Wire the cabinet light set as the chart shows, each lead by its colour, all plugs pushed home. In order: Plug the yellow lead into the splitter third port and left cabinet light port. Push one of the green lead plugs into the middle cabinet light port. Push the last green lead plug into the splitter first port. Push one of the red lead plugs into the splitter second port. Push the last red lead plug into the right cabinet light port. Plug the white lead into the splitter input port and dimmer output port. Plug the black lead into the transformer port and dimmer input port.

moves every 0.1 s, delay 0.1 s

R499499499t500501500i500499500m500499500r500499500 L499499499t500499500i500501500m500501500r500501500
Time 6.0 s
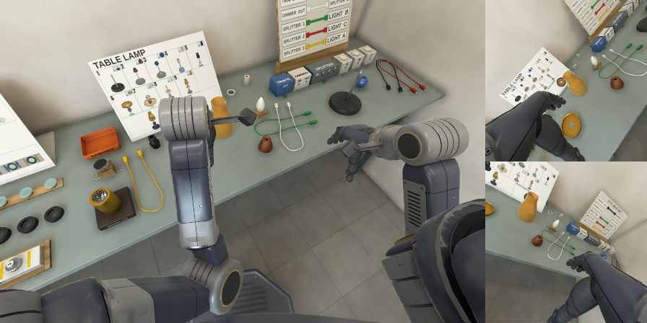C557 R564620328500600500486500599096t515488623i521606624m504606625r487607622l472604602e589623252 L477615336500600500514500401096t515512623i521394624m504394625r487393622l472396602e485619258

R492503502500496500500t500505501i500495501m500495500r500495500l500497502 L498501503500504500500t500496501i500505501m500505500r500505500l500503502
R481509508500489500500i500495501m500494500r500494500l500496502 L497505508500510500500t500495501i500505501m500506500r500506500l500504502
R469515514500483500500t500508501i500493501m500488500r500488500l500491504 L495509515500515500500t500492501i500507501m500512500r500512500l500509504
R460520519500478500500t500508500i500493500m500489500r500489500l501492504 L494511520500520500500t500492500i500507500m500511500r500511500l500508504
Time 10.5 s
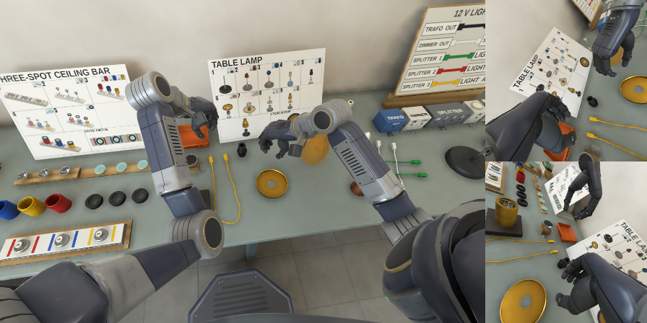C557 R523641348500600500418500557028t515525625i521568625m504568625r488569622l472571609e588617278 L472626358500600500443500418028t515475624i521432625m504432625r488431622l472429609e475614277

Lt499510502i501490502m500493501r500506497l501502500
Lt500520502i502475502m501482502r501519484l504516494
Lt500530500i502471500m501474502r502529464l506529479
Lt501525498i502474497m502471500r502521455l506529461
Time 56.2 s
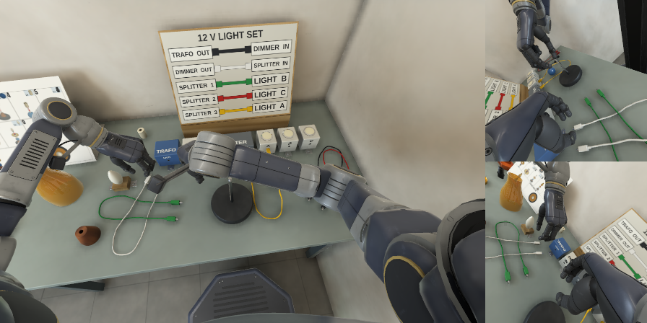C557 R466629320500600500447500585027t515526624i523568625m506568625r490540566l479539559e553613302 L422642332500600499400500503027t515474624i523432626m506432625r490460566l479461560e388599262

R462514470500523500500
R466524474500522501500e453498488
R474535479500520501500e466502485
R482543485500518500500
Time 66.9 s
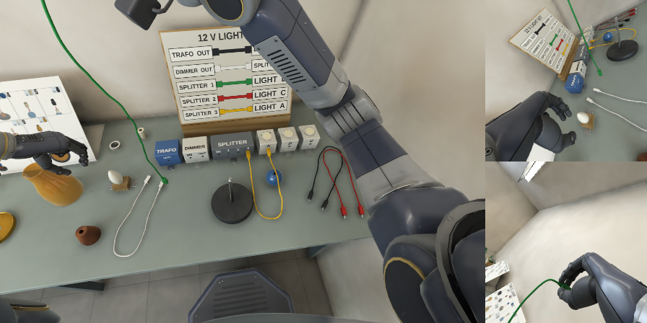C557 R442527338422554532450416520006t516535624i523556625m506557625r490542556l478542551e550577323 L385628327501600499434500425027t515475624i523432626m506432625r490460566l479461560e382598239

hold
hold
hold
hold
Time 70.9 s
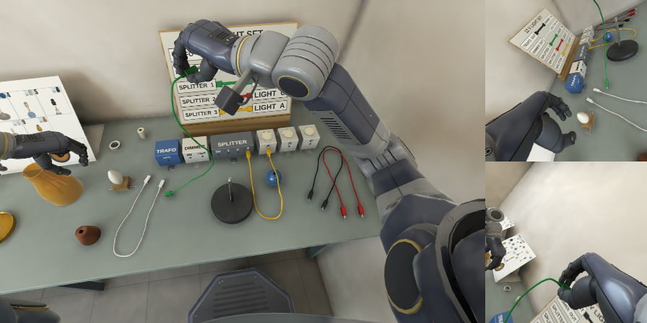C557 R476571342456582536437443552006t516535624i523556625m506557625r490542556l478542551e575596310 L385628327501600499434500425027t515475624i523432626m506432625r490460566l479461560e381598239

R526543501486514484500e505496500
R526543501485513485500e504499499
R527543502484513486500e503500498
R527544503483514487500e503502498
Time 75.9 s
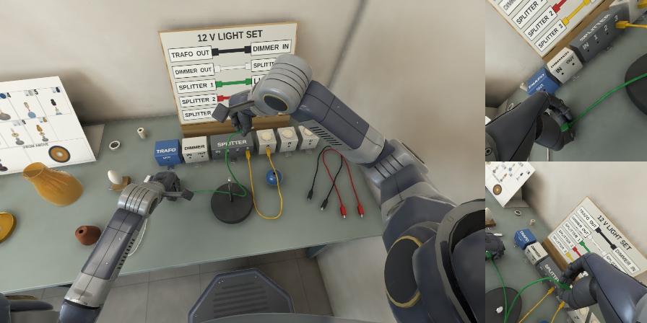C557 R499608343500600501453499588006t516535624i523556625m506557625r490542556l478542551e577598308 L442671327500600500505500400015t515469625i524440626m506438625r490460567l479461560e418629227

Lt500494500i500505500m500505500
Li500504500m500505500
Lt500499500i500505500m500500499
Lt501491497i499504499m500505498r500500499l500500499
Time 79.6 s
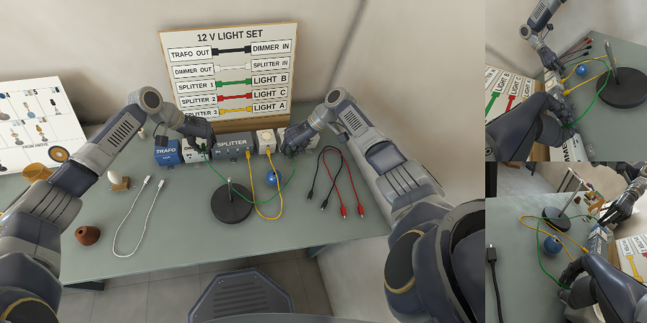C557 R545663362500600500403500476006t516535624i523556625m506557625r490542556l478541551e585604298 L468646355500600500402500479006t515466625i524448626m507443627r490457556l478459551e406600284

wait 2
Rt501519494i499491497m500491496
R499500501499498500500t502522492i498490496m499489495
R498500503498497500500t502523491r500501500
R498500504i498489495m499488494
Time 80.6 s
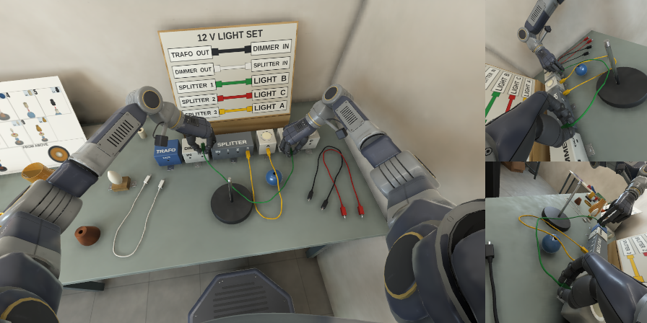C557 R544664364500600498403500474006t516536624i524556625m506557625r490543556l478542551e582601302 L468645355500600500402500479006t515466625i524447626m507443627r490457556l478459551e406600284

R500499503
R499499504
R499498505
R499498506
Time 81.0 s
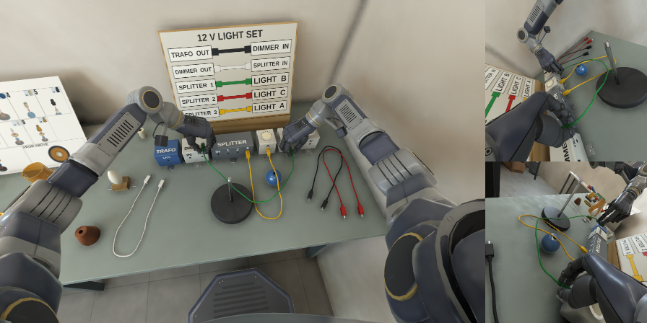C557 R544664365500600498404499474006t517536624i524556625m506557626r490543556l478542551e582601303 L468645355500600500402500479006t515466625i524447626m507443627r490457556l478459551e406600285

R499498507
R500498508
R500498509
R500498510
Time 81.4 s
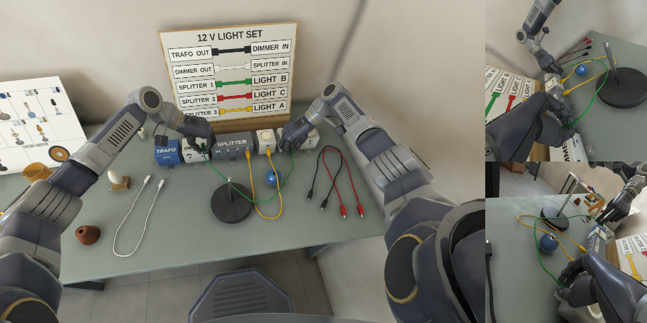C557 R544663367500600497404499473006t519537624i525558625m506558626r490543556l478542551e580599306 L468645355500600501402500479006t515466625i524447626m507443627r490457556l478459551e406600285

R500498509
R499497510
R499497512
R498497513
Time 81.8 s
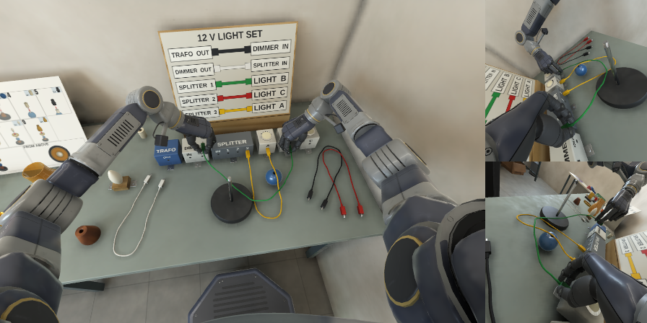C557 R544663369500600496404499473006t520538624i526558626m506558626r490543556l478542551e578598308 L467645356500600501402500479006t515466625i524447626m507443627r490457556l478459551e406600286

R499499499501501500500
R500498499502501500500
hold
hold
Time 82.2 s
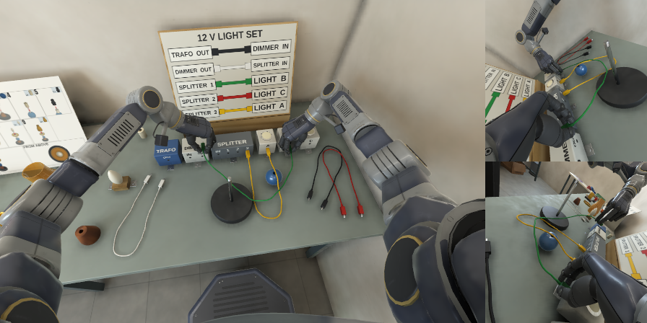C557 R544663368500600496404499473005t519538624i525558625m506558626r490543556l478542551e578599307 L467646355500600500402500479006t515466625i524447626m507443627r490457556l478459551e406600285

hold
hold
R500497499502501500500
R500497497
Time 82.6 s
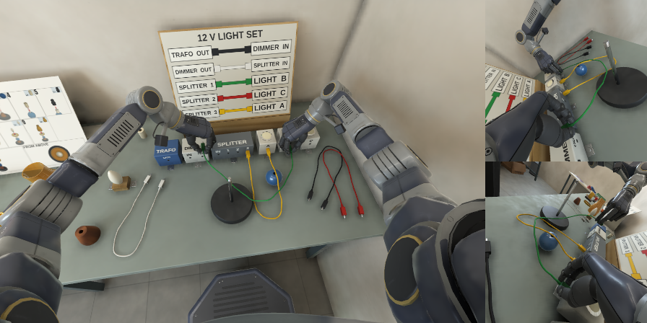C557 R544663368500600497404499473005t519538624i525558625m506558626r490543556l478542551e580599305 L468645355500600500402500479006t515466625i524447626m507443627r490457556l478459551e406600285

R500498496
R500498495
hold
hold
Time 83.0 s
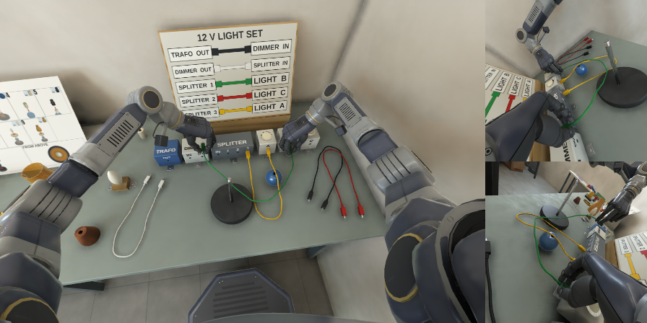C557 R544663366500600499403500474005t518537624i525557625m506558626r490543556l478542551e581600303 L468646355500600500402500479006t515466625i524447626m507443627r490457556l478459551e406600284

hold
R500499498
hold
hold
hold
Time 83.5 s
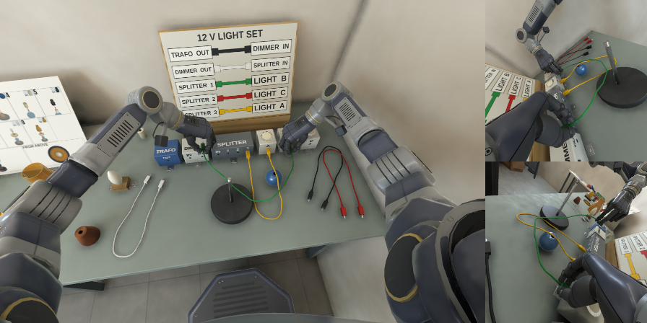C557 R544663367500600498403500474006t518537624i524557625m506558626r490543556l478542551e581600304 L468646355500600500402500479006t515466625i524447626m507443627r490457556l478459551e406600284

Rt500520491i497489496m500488494
Rt499511495i498495498m500494496r500498502l500500501
Rt498498499i500504500m500503499r500499504l500499503
Rt498492500i500508500m500507499r500498506l501498505
Rt498491500i500509500m500508500l500499504
Rr500500502
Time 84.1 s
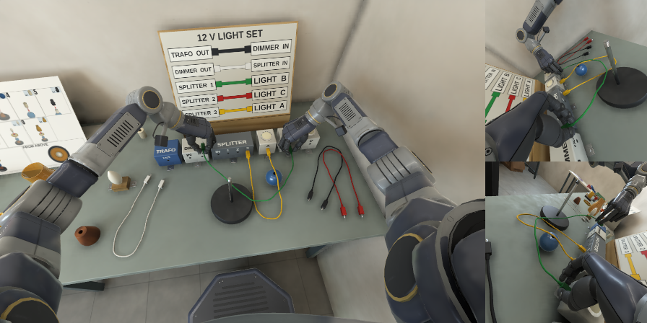C557 R544663366500600498403500474018t516531624i524564625m506564625r490541562l478540556e581600304 L468645355500600500402500479006t515466625i524447626m507443627r490457556l478459551e406600284

Rt499497500i500502500m500502500r500500502l500500502
R499499499r500500502
R500496498m500499500 L504499497
R501489496r500500502l501500502 L515498493500501500500
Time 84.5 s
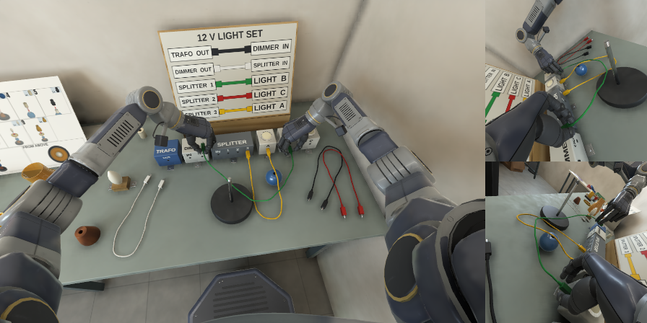C557 R544663366500600498403500474024t515527624i524566625m506566625r490541564l478540558e581600304 L468646355500600500402500479006t515466625i524448626m507443627r490457556l478459551e406600284

R501481494500498500500t500499500i500501500m500501500 L528499489500502500500
R501471494501494500500 L538503486500502500500
R501466496501491500500t500498500i500503500m500503500r500499501l500499501 L538512486500502500500
R500468496501490500500i500502500 L531526488e515510502
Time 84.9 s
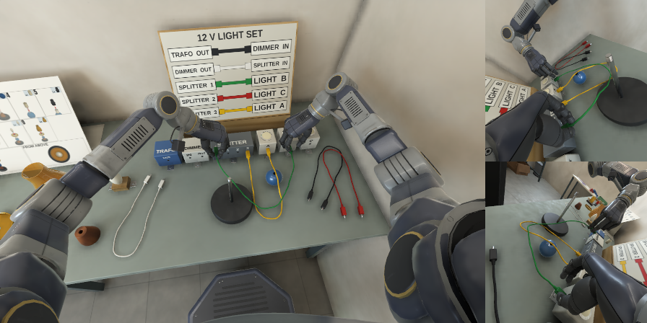C557 R545653365500600499405500468025t515527624i524566625m506567625r490541565l479540559e584599303 L481647350500600500402500482006t515466625i524448626m507443627r490457556l478459551e410602286

R498476497500492500500 L520536494500501499500e514510500
R499488498500496500500 L510534503t501483495i498507497m499509496
L504526510t501482494m499510495
L501514511501500500500
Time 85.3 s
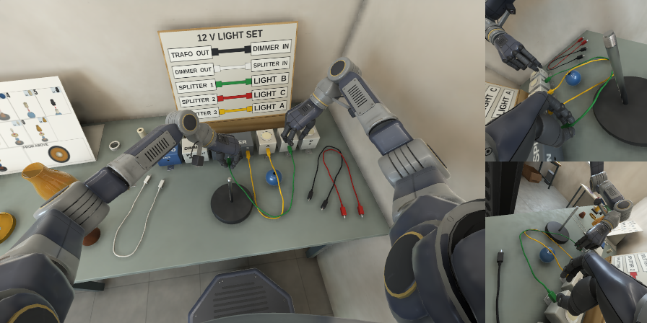C557 R545645364500600500409500459028t514526624i524568625m506569625r490540566l478539560e585595305 L489662351500600500401500483006t515466625i524448626m507443627r490457556l478459551e418606287

L499505508t501484495i498506498m499509496
L498500504t501485496
Lm499508496
hold
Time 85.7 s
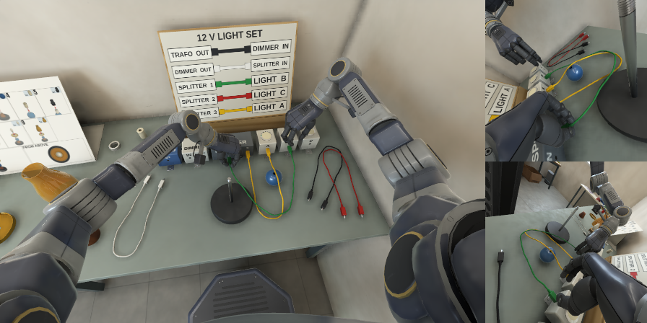C557 R545645364500600500409500459028t514526624i524568625m506569625r490540566l478539560e585596305 L489664353500600500401500483006t515466625i524447626m506443626r490457556l478459551e419606288

hold
L500499500t501484495i498507497m500509496
L499499501t501483494i498508497
L499498503500499500500
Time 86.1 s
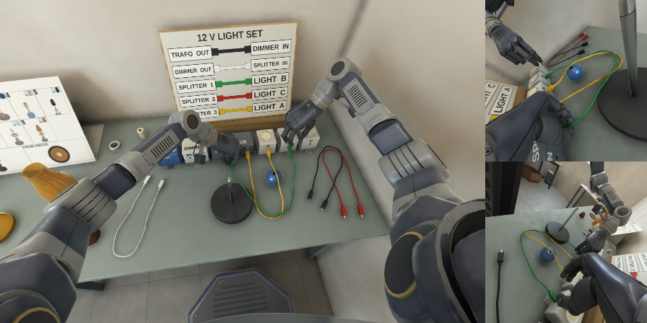C557 R545645364500600500409500459028t514526624i524568625m506569625r490540566l478539560e585596305 L489664354500600500401500483006t515466625i523447626m506443626r490457556l478459551e420606288

L499499504
L498499504
L498499503
L498498502500500500500
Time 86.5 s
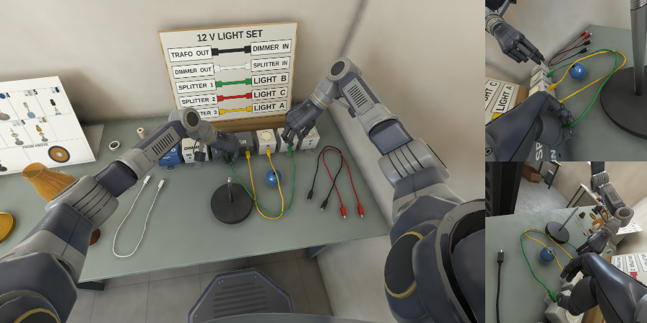C557 R545645364500600500409500459028t514525624i524568625m506569625r490540566l478539560e585596305 L488663355500600500402500482006t516466625i523447626m507443626r490457556l478459551e421605289

L497497502t501481493i498509496m499510495
L497498503t501479493i498510496m499511495
L497499504t501478492i498511496m499512494
L497498506
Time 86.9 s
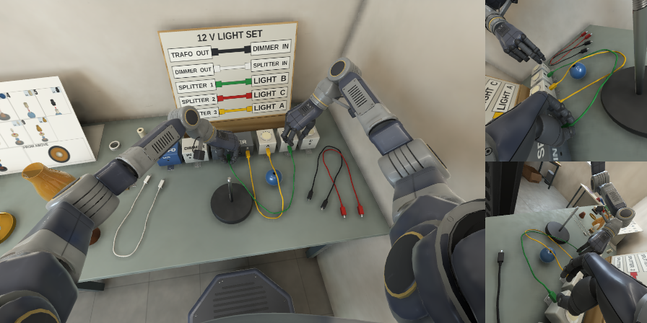C557 R545645364500600500409500459028t514526624i524568625m506569625r490540566l478539560e585596305 L488663356500600500402500483005t516465625i524447626m507443627r490457556l478459551e421604290

L496498507t501478492
L495498507
L495498508
L494498510
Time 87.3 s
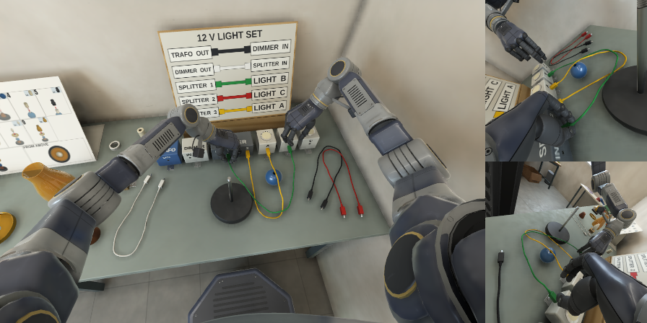C557 R545645365500600500409500459028t514525624i524568625m506569625r490540566l478539560e584596306 L487663358500600499401500483005t518465625i525447626m507442627r490457556l478459551e422603292

L494498511
L495498509
L494498510
L494498511
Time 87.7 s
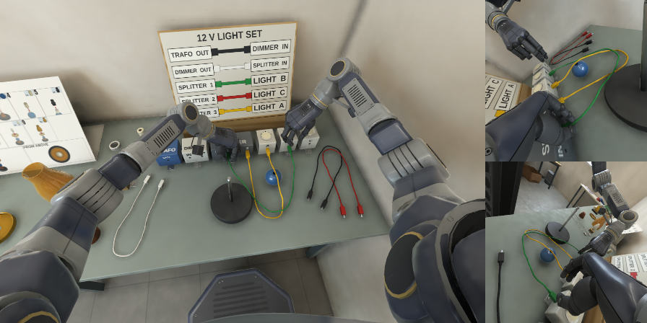C557 R544645365500600500409500459028t514525624i524568625m506569625r490540566l478539560e584595306 L487663359500600498401500483005t519465625i526446626m507442627r490457556l478459551e423603293

L494498513
L494498514
L499500500500500500500
hold
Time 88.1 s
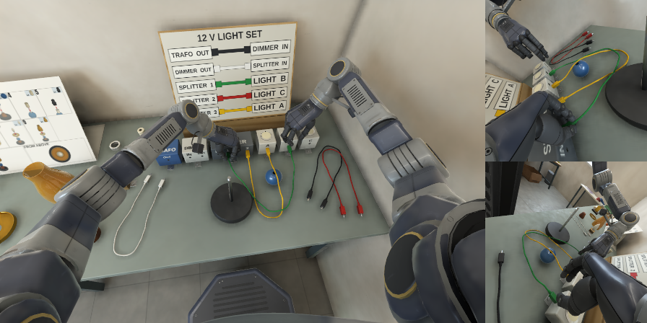C557 R545645365500600500409500459028t514525624i524568625m506569625r490540566l478539560e584595307 L487663361500600498401500484006t520465625i526446627m507442627r490457556l478459551e425602295

hold
hold
hold
hold
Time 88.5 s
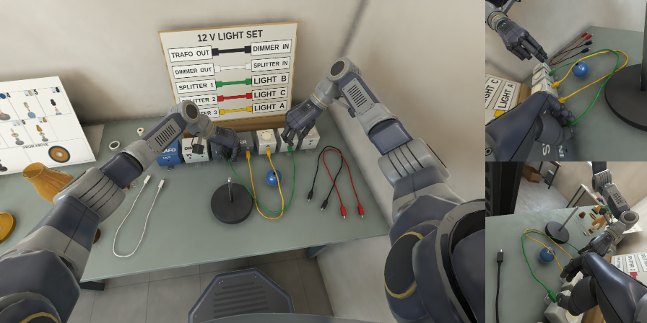C557 R545645365500600500409500459028t514525624i524568625m506569625r490540566l478539560e584595305 L487663359501600497401500484005t519465625i526446626m507442627r490457556l478459551e424602293

L499500500
L499500497
L499500496
L499500495
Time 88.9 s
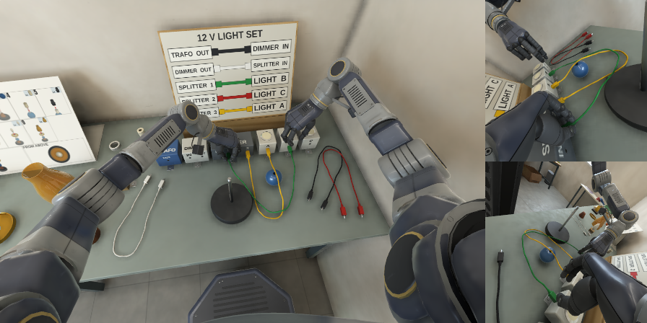C557 R545645364500600500409500459028t514525624i524568625m506569625r490540566l478539560e585595305 L487663359500600498401500484005t518465625i525447626m507442627r490457556l478459551e423603292

hold
hold
L500500496
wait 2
L499499498500500500500
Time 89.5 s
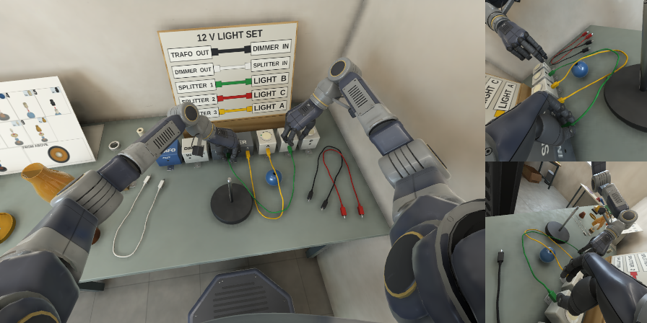C557 R545645364500600500409500459028t514525624i524568625m506569625r490540566l478539560e585596304 L487663358500600498401500483005t518465625i525447626m507442627r490457556l478459551e423603291

hold
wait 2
L499499499
hold
hold
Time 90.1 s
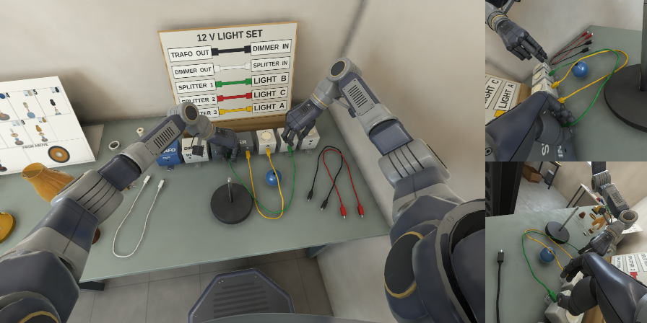C557 R545645364500600500409500459028t514525624i524568625m506569625r490540566l478539560e585596305 L487663358500600498401500484005t518465625i525447626m507442627r490457556l478459551e423603291

hold
Li496511495
L499499498t499486495i498505497m499508496r500501502l500501501
Lt498499498i500493500m499499498r500502506l501501503
Lt498506500i500488500m500493499r500501506l501502507
Lt497507500i500488500m500493499r500501504
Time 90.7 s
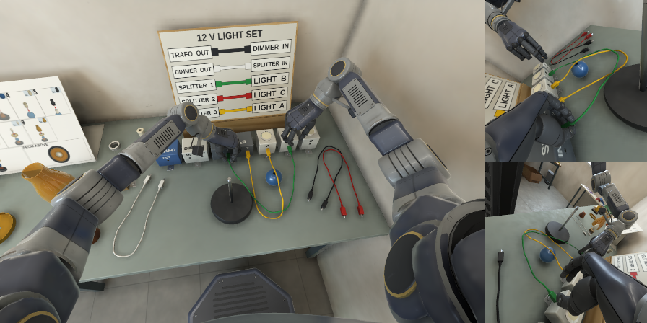C557 R545645364500600500409500459028t514525624i524568625m506569625r490540566l478539560e585596305 L487663358500600498401500484008t517465624i525444626m506440626r490459560l478460553e423603291

Lt498508500i499492499m500494499r500500502
Lt499503500i499498500m500498500r500500502l500500502
Li499500500r500500502l500500502
L500498498m500501500r500500502
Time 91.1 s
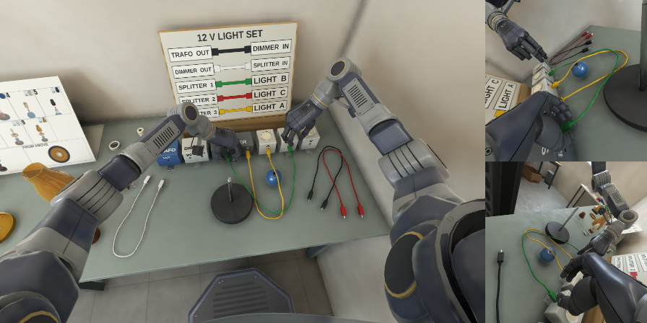C557 R545645364500600500409500459028t514525624i524568625m506569625r490540566l478539560e585596305 L487663358500600498401500483023t515472625i524434626m506434625r490459563l479461558e423603291

L500491496r500500502
L500481495500502500500t500501500i500499500m500499500r500501501
L500468497500507500500r500501501
L500460499500511500500t500503500i500497500m500497500
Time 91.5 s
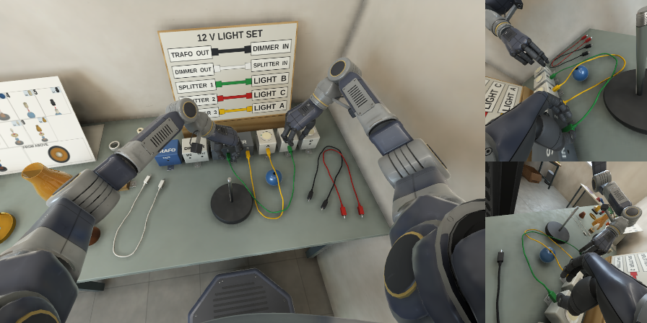C557 R545645364500600500409500459028t514525624i524568625m506569625r490540566l478539560e585596305 L487655357500600498401500488024t515473625i524434626m506434625r490460565l479461560e421601292

L500462500500512500500i500498500
L500471500499511500500
L500484499
L499495499500502500500
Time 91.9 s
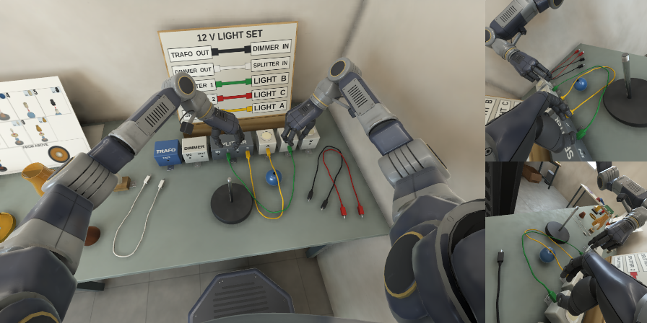C557 R545645364500600500409500459028t514525624i524568625m506569625r490540566l478539560e585596305 L487643358500600498400500503028t515475625i524432626m506431625r490460566l479461560e422595296

hold
hold
B500502500
B500511500
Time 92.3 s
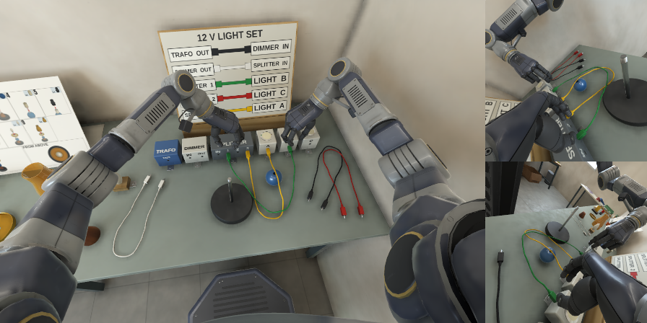C557 R545645364500600500409500459028t514525624i524568625m506569625r490540566l478539560e585596305 L487643358500600498400500503028t515475625i524432626m506431625r490460566l479461560e423595297

B501526499
L496499498 B502539499
B502543500
B501537500
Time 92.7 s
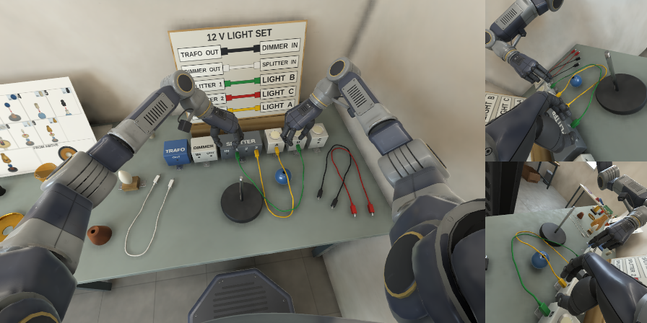C557 R543645364500600500409500459028t514525624i524568625m506569625r490540566l478539560e585596305 L486642357499600498400499503028t515475625i524432626m506431625r490460566l479461560e423595297

B500523500
hold
hold
hold
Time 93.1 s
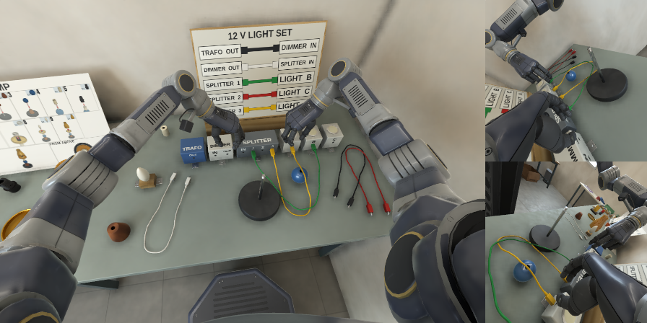C557 R546645364501600500409501459028t514525624i524568625m506569625r490540566l478539560e587596305 L489642358500600498400500503028t515475625i524432626m506431625r490460566l479461560e425595297

hold
hold
hold
hold
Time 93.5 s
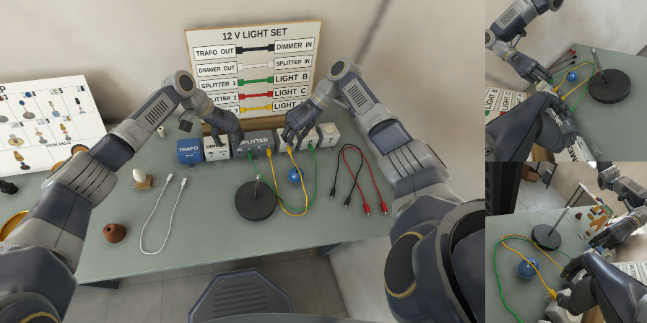C557 R544645364500600500409500459028t514525624i524568625m506569625r490540566l478539560e585596305 L487643358500600498400500503028t515475625i524432626m506431625r490460566l479461560e423595297

hold
hold
hold
R503486496500507500500 L488499493500502500500
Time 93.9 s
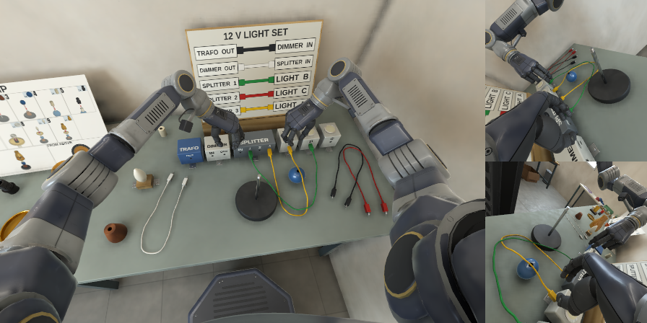C557 R545645364500600500409500459028t514525624i524568625m506569625r490540566l478539560e584596305 L487643358500600498400500503028t515475625i524432626m506431625r490460566l479461560e422595297

R507474492500514500500 L476499486501503500500
R512470488500521500500 L466499479501504500500
R515471486500525500500 L461499475501506500500
R517477486500527500500 L459500475500506499500e473507479
